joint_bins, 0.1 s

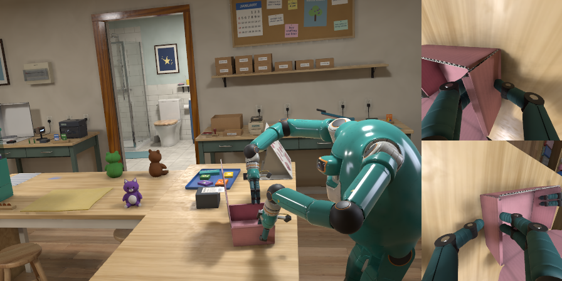R joints 78 68 -75 106 108 -54 -45, 446 -126 78, 0 52 -85, -2 85 52, 27, tips 0 -22 145, 12 21 146, -12 22 147. L joints 53 64 -51 118 73 -60 -31, 442 135 39, 24 -44 -86, 9 90 -44, 10, tips 0 11 142, 12 -16 146, -12 -15 146. Torso joints 478. Base. Camera 523 1587 732, 6 -98 -21, -100 -4 -8

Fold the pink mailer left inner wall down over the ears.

128 128 128 128 128 128 128 24 128 128 128 128 128 128 128 128 128 118 131 133 124 144 142 108 1 128 129 129 128 128 128 128 128 128 128 128 128 128
